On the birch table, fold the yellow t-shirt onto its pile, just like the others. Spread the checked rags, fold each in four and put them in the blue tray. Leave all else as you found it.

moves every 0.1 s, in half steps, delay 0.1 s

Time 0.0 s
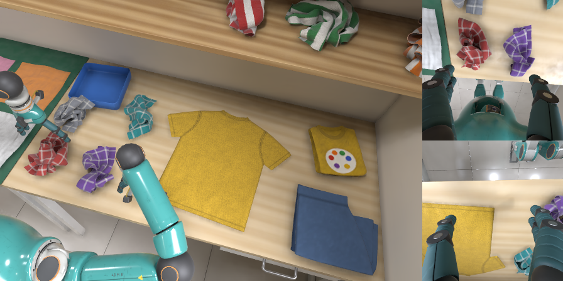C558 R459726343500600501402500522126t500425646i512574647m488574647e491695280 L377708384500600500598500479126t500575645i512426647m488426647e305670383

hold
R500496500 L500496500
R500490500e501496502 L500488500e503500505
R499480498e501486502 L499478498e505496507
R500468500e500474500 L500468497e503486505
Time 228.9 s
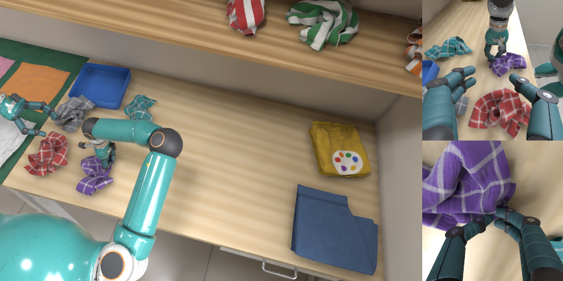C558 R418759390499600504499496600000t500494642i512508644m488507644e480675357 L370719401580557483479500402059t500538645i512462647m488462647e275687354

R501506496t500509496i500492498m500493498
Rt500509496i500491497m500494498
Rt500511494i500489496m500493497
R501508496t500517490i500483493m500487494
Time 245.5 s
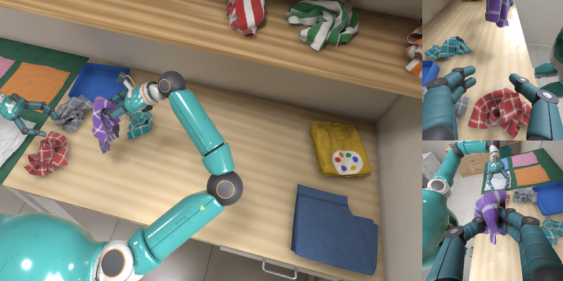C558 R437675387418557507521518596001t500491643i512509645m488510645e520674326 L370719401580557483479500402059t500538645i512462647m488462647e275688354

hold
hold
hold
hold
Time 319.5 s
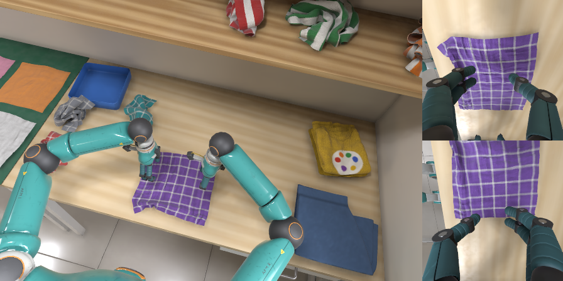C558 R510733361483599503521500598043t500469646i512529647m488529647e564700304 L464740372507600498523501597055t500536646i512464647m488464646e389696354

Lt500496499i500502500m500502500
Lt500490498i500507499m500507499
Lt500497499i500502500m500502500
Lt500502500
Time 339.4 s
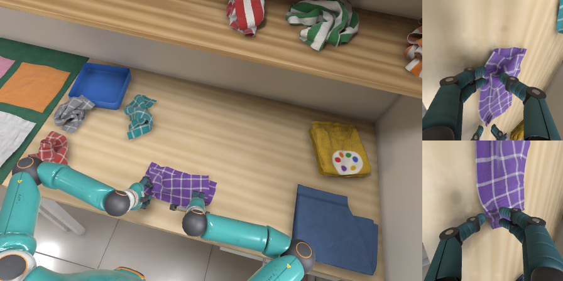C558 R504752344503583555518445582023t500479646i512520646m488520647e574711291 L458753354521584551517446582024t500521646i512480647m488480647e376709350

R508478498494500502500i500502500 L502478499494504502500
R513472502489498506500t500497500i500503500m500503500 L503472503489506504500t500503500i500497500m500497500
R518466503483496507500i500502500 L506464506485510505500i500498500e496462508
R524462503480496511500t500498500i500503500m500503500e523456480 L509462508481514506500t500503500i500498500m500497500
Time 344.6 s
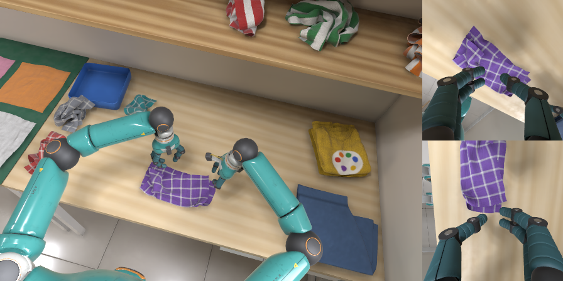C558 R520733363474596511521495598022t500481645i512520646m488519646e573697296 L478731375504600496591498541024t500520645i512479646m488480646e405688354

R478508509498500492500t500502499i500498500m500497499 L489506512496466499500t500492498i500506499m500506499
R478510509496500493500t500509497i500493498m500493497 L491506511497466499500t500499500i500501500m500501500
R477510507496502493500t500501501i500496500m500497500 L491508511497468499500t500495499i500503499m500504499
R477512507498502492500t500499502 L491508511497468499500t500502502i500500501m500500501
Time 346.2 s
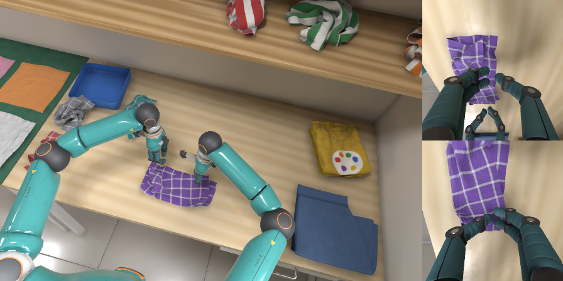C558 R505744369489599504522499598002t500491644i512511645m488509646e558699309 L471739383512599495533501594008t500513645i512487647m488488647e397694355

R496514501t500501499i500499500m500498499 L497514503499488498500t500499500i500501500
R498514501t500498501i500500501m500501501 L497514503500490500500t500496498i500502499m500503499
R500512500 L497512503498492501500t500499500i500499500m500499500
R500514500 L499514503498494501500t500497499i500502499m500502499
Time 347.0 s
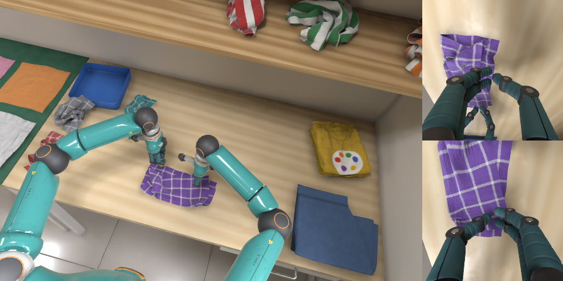C558 R505750369490599503522499598004t500489645i512510646m488510647e557702310 L470745384513599495521502598000t500506643i512493645m488493645e395697355

R500512500 L500516500t500505502i500498501m500497501
R500512500 L500518500i500499501
R500512500 L500520500i500498501m500498501
R500512500 L500522500t500498500i500501500m500501500
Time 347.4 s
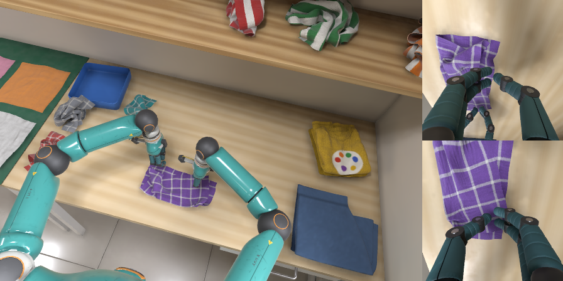C558 R505752369490599503522499598004t500489645i512510646m488510647e557703309 L470749385513599495521502598003t500511645i512490646m488490646e395699354

R500512500 L500524500t500501500i500499500m500499500
R500510500 L500524500t500498499i500503499m500502499
R500510500 L500522500t500501500i500500501m500500501
R500508500 L500520500t500500501i500500501m500500501
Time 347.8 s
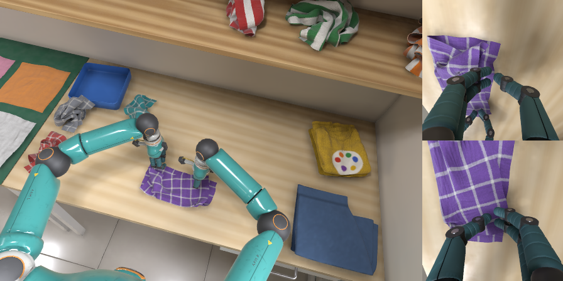C558 R505755369490599503522499598004t500489645i512510646m488510647e557705309 L470754385513599495521502598002t500510644i512491646m488491646e395701354

R500508500 L500520500t500501501i500499500
R499508498 L500518500
R499508498 L500514500
hold
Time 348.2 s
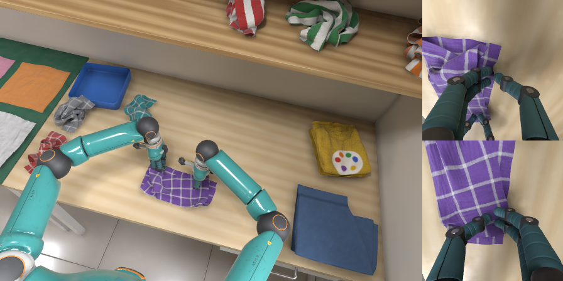C558 R505756369490599503522499598004t500489645i512510646m488510647e557706309 L470758385513599495521502598003t500511645i512491646m488490647e395703354

hold
L500500500
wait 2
L500504500
L502506499
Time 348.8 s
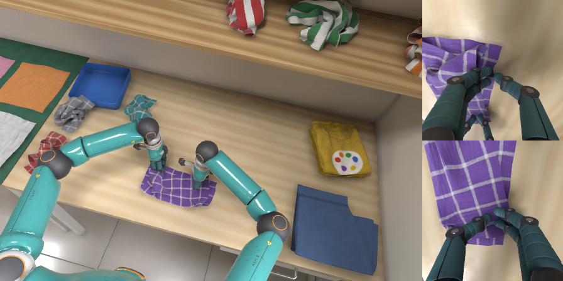C558 R505757369490599503522499598004t500489645i512510646m488510647e557706309 L470759385513599495521502598003t500511645i512490646m488490647e395704354

L502508499
L500508500
L500510500
L500510500
Li500499502
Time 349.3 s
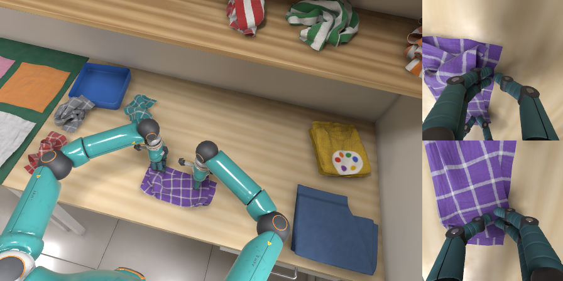C558 R505757369490599504522499598004t500489645i512510646m488510647e557706309 L470759384513599495521502598003t500510645i512491646m488490647e395704354

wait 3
Li500498502
Li500497502
hold
hold
Li500497503
R499502503 Li500496503
hold
R501504502
L500508500
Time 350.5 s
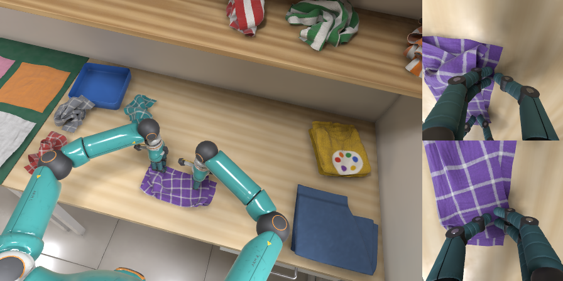C558 R505757369490599504522499598004t500489645i512510646m488510647e557706309 L470759384513599495521502598003t500511645i512492646m488490647e396704354

R500504500 Li500495502
hold
R500502500
R504502499
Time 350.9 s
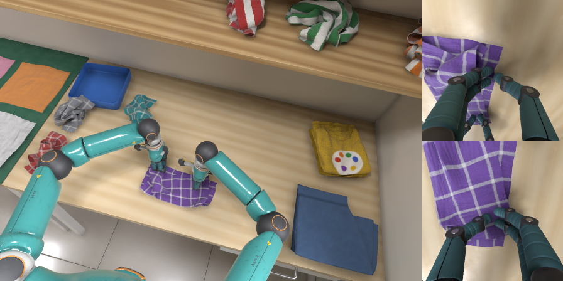C558 R505757369490599504522499598004t500489645i512510646m488510647e557706309 L470759384513599495521502598003t500511645i512491646m488490647e396704354

R510504497
R513504496 Li500495503
R515502493 L500510500
R517502493 Li500494503
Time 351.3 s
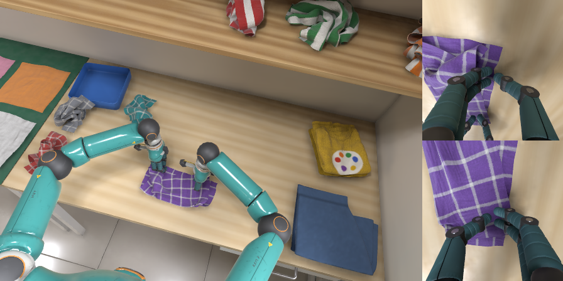C558 R507758368490599504522499598004t500489645i512510646m488510647e559706307 L470759384513599495521502598003t500511645i512491646m488490647e396704354

R517504493
R515504493
R515504493
R517504493
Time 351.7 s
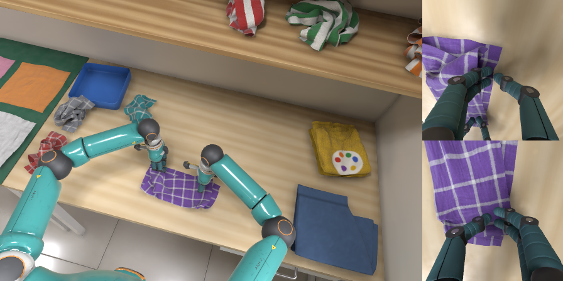C558 R510758366490599504521499598003t500489645i512510646m488509647e562706305 L470759384513599495521502598003t500511645i512491647m488490647e396704354

R516504491
R516504491 Li500493503
R517504493
R513504494
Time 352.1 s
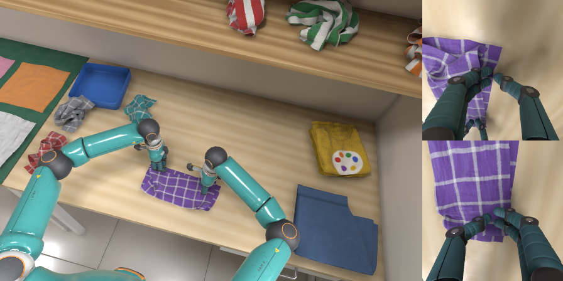C558 R513758364490599504521498598003t500489645i512510646m488509646e564706303 L470759384513599495521502598003t500511645i512491647m488490647e396704354

hold
hold
hold
R503502501 L500506500
R503498501m500501500 L500502500i500493502
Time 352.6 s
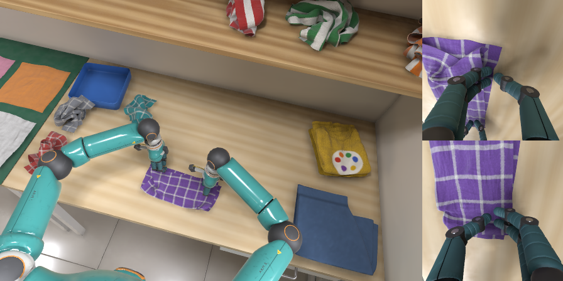C558 R514758364490599504521499598003t500489645i512510646m488509646e565706302 L470759384513599495521502598003t500511645i512491647m488490647e396704354

R503494501 L499498498i500493502
R500490500 L497494499
R500488500 L498490501
R500488500 L500486500i500501500
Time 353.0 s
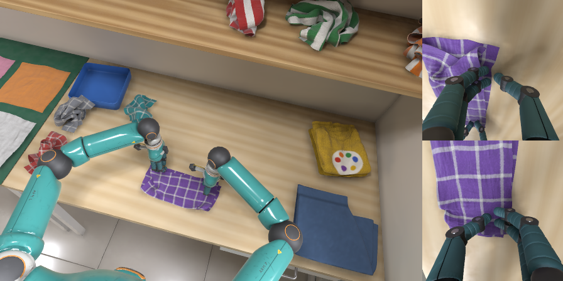C558 R514756364490599503522499598004t500489645i512510646m488510646e565705302 L470758384513599495521502598006t500511645i512485649m488490647e395703354

R500488500 L502486499i500505498
R498486501 L500486500
R499486503 L500486500i500504499
R500488500 L500486500
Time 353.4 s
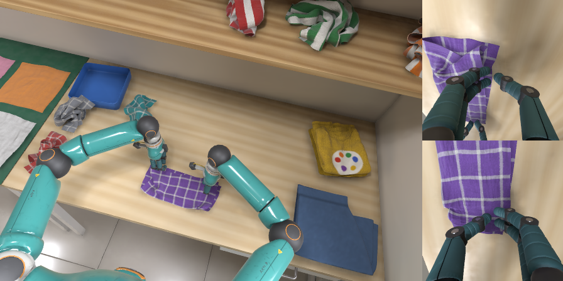C558 R514753364490599504522499598004t500489645i512510646m488510646e565704303 L470755384513599495521502598004t500511645i512489647m488490647e395702354

R500490500 L500486500
R500492500 L500488500
R500494500 L500488500
R497496499 L500490500
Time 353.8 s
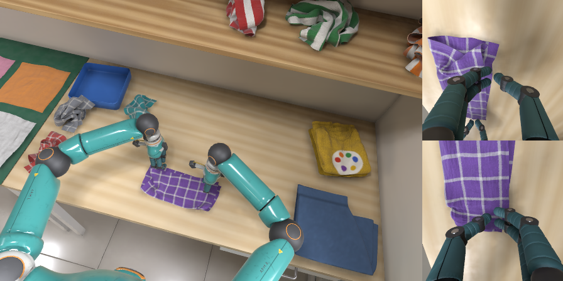C558 R514752364490599503522499598004t500489645i512510646m488510646e565703303 L470752384513599495521502598003t500511645i512490647m488490647e395701354

R495496497501496502500 L499490498
R488496495501492504500 L496490495
R483496493502488506500 L494490494499500498500
R476498491503482510500 L493490492
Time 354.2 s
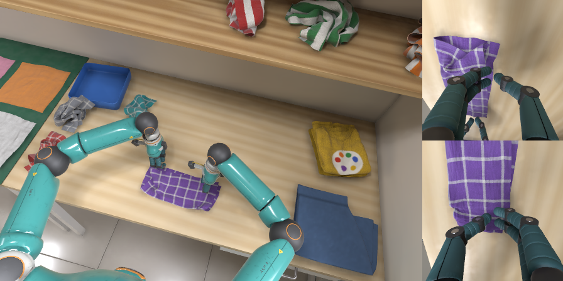C558 R512750363487599504516498599004t500489645i512510646m488510646e565703303 L469750383513599495521502598003t500511645i512490647m488490647e394699354

R472498490504478511500 L492492488
R469498489504476513500 L491492486499500498500
R464496486505474515500 L489492487
R462498485505472515500 L489492485
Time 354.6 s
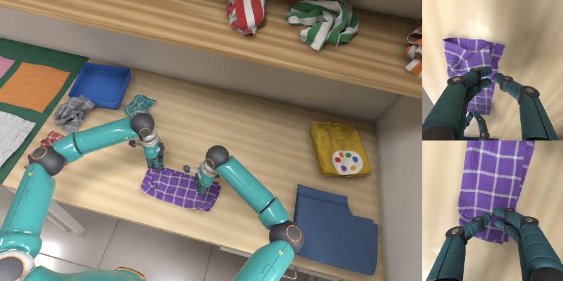C558 R505750360477597503499496600004t500489645i512510646m488510646e566706302 L467748381514599495521502598003t500511645i512490647m488490647e390699354

R460498486505472515500 L490492482499500498500
R460498486503472516500 L488492483
R460498486503472516500 L488494483499500498500
R460500487504474513500e492508502 L491494484499500498500
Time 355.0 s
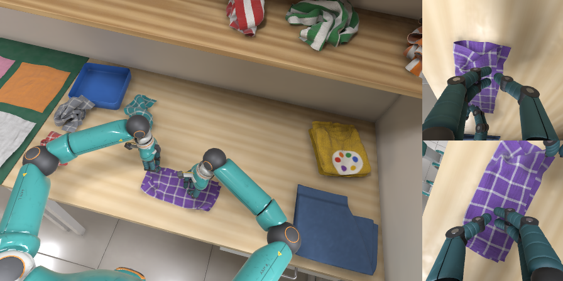C558 R496750357466594500478492597004t500489645i512510646m488510646e564709302 L465746377516599495521502598003t500511645i512490647m488490647e386699354

R465500488504478511500 L491496486
R468498491504482511500 L491496486
R472500492503486510500 L492498488499500498500
R477500495502490506500 L494498489
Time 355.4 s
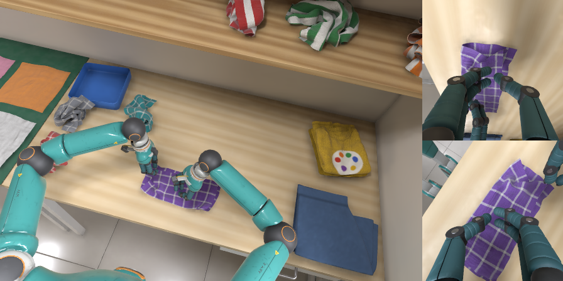C558 R488749355459591497465487593004t500489645i512510646m488510646e562711303 L463745374517598495521502598003t500511645i512490647m488490647e383698353

R484502495 L497500490
R487502498500498500500 L500500494
R489504499 L500500494
R491506499 L500500494
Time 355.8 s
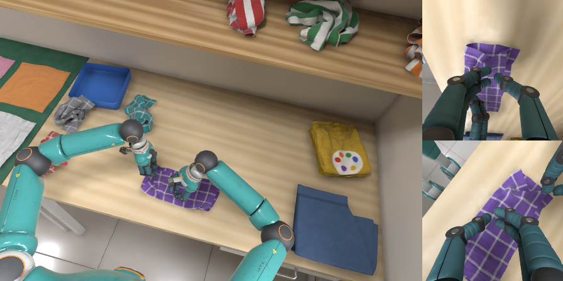C558 R485750355458591496462487592004t500489645i512510646m488510646e561711304 L463745372517598495521502598003t500511645i512490647m488490647e382699353

R491510499 L499500496
R491512499 L501502496
R493512498 L501502496
R494512500 L501502496
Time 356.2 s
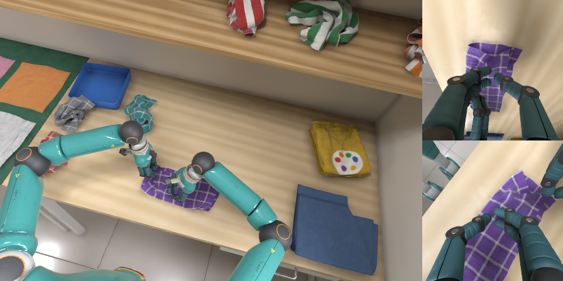C558 R483752354458591496463487592004t500489645i512510646m488510646e560713305 L463745371517598495521502598003t500511645i512490647m488490647e382699353

R496512499 L501502497
R496512499 L501504497
R497512499 L503504497
R498510501
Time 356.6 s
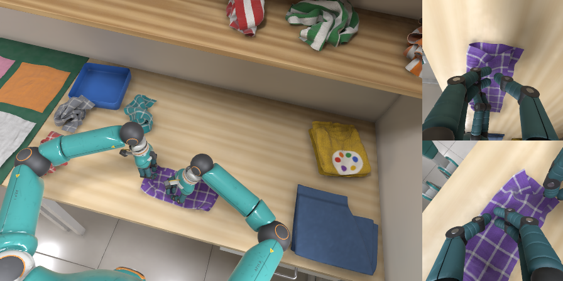C558 R482755354458591496463487592004t500489645i512510646m488510646e559714305 L463746371517598495521502598003t500511645i512490647m488490647e382699353

R498510501 L501502497
R498508501 L501502497
R500504500
hold
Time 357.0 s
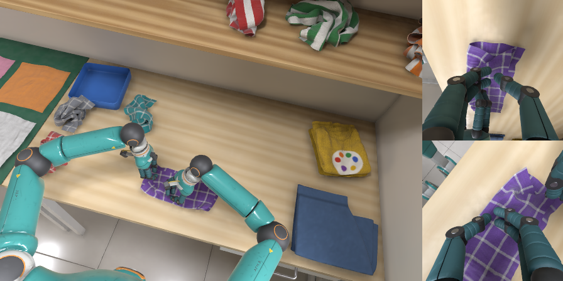C558 R482756354458591496463487592004t500489645i512510646m488510646e559715304 L463746370517598495521502598003t500511645i512490647m488490647e382699353

hold
R500502500
R497506499
R496508499
R496508499
R496508501
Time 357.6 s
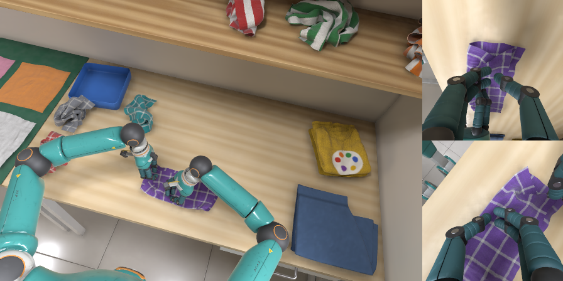C558 R481758354458591496463487592004t500489645i512510646m488510646e559716304 L463746370517598494521502598003t500511645i512490647m488490647e382699353

R496508499
R496508499
R496510499
R497512499498500501500
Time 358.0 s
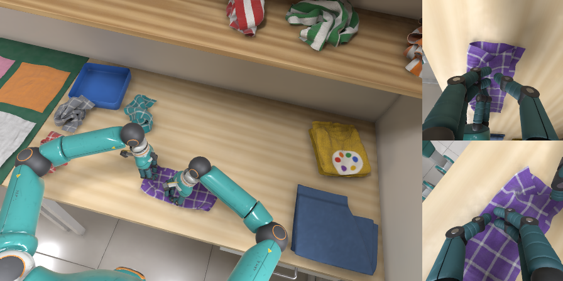C558 R481759354458591497463486592003t500489645i512510646m488509645e558716305 L463746370517598495521502598003t500511645i512490647m488490647e382699353

Rm500501502
R499510496
Rt500502499i500498499m500502501
Rt500506498i500496499m500499500
hold
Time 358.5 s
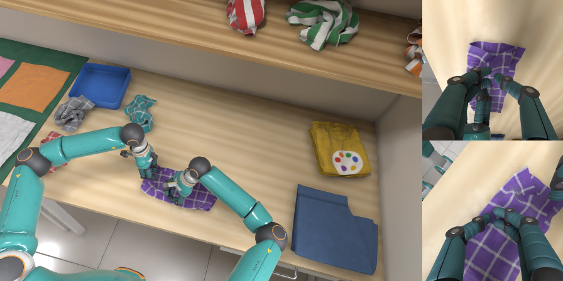C558 R481759355458591497463486592000t500491645i512508646m488508645e558717304 L463746370517598494521502598003t500511645i512490647m488490647e382699353

Ri500497499
L503508501
R499510496t500499500m500500501 L507526502501500504500
Rt500498501i500501501 L510544505502500506500
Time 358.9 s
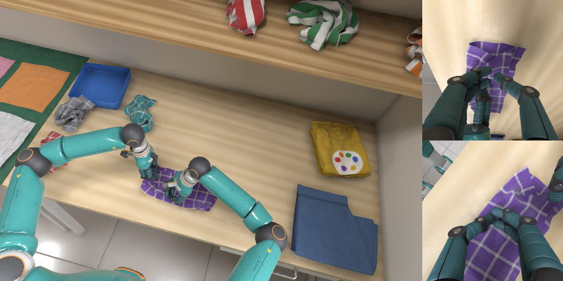C558 R481759355458591497463486592000t500494644i512506645m488508644e558717305 L464749370516599495521502598003t500511645i512490647m488490647e383700353

Rm500501502 L511550507502500506500
Rt500498501 L510544505
Ri500501500m500502502 L505524503501500502500
hold
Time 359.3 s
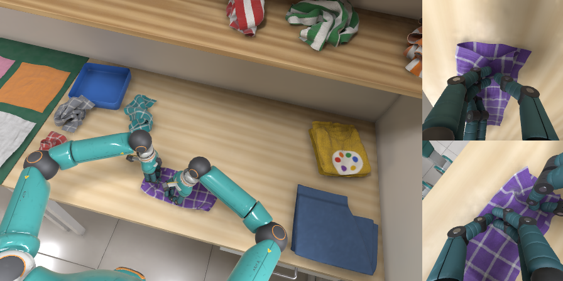C558 R481759355458591497463486592000t500493644i512507646m488508645e558717305 L466757371513599495521502598003t500511645i512490647m488490647e386704353

hold
Rt500499501
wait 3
L501502502
hold
L502504499
hold
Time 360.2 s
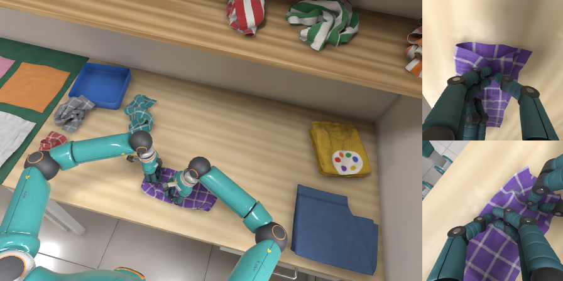C558 R481759355458591497463486592000t500492645i512508646m488508645e558717305 L466758371513599496521502598003t500511645i512490647m488490647e386704353

L500502500
L500502506
L500502513i500500499
L500502515
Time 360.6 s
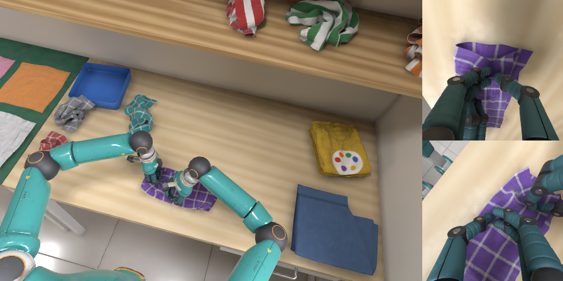C558 R481759355458591497463486592000t500492645i512508646m488508645e558717305 L466758372513599495521502598003t500511645i512490647m488490647e387704353

L501500516
L503500516
L503502516
L500502515
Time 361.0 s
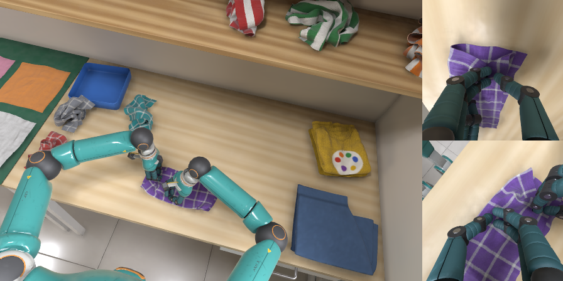C558 R481759355458591497463486592000t500492645i512508646m488508645e558717305 L466758375513599495521502598003t500511645i512490646m488490647e388704353

L500502515
L501500510i500500501
hold
Li500501500
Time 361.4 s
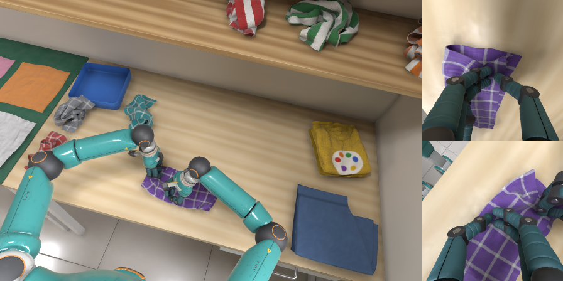C558 R481759355458591497463486592000t500492645i512508646m488508645e558717305 L466758378513599495521502598004t500511645i512490647m488490647e389704353

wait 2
R499508496 L501498502
R499504496 L501494502
R499502496 L500490500
R499498496 L500490500
